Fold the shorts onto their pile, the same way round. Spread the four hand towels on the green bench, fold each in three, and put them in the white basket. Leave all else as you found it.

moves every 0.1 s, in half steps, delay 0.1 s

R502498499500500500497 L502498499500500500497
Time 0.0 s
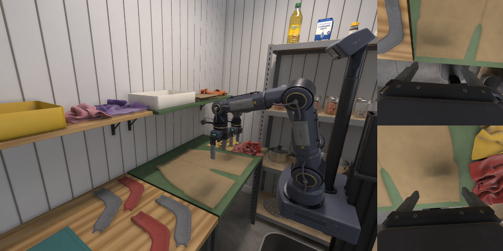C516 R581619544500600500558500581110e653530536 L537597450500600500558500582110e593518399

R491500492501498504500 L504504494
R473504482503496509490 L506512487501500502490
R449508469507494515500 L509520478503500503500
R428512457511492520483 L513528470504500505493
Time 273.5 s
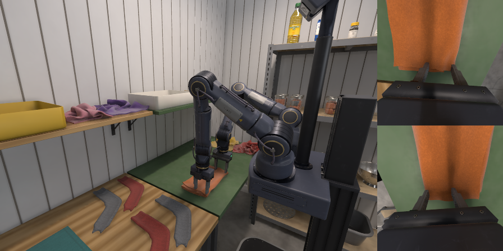C516 R550645495498600501417497556056e580526535 L516645445498600502583502444055e513512422

R502506499 L502506499
R502506499 L502506499
R502506499 L502506499
R502504499 L502504499
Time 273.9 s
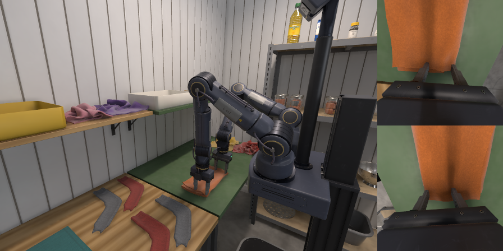C516 R550646495498600501417497556056e580527535 L516646445498600502583502444055e513512423

R502504499 L502504499
L502504499
R502504499
hold
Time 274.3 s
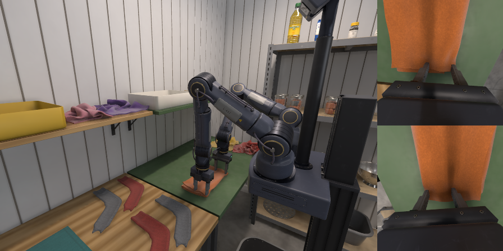C516 R550647495498600501417497556056e579528535 L516647445498600502583503444055e513513424

hold
hold
R502504499500500500490 L502504499498500501490
R502504499500500500490 L502504499498500501490
R502504499500500500490 L502504499500500500490
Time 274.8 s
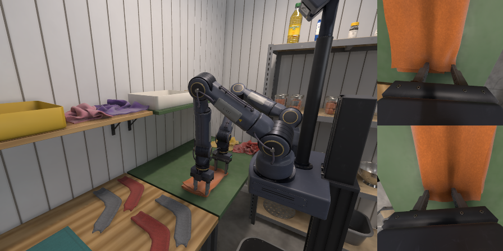C516 R550647495498600501417497556056e579528535 L516647445498600501583503444055e513513425

hold
R502504499501500502490 L504504499500500500490
R504502499501500502490 L503504497500500500490
R504504499500500500490 L503504497501500502490
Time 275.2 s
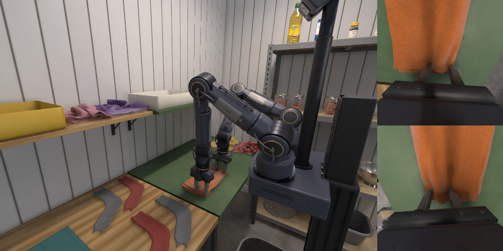C516 R550647495497600502417496556037e579528534 L516647445497600502583503444038e514513425

R504504499500500500490 L503506497501500502490
R504504499501500502490 L505506496500500500490
R504504499503500501490 L505504496500500500490
R504506499503500501490 L503506497501500502490
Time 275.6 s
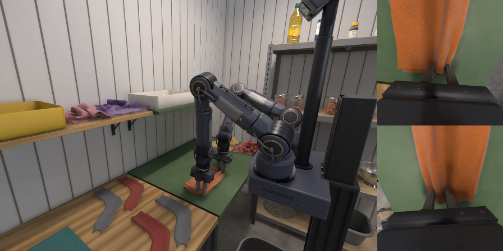C516 R550647495495600502417495556021e579527534 L516647445496600503583505444022e515512427

R504506501503500501490 L503506497501500502490
R504504501501500502491 L503504497501500504490
R504506501503500503491 L503506495501500504492
R504506501503500503492 L503506495501500504492
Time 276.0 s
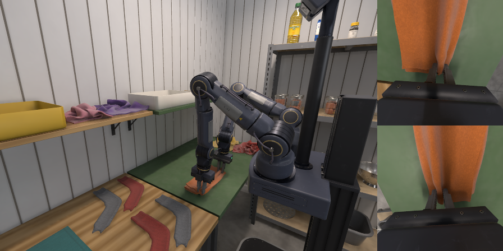C516 R550647495493600504417493556015e579527533 L516647445494600505582508444015e515512428

R504504501503500501492 L503506495501498502493
R504504501500502500493 L503504495500498500493
R504506501499500498493 L503504495498500501493
L503506495498500501500
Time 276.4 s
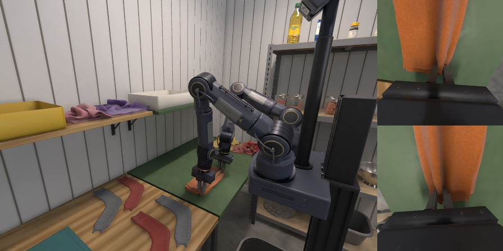C516 R550647495492600505418491556014e578526532 L516647445493600506582509444013e513513424

hold
hold
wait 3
R501492502503502501500 L499492498501500502500
R499478504504502505500 L496478499501500504500
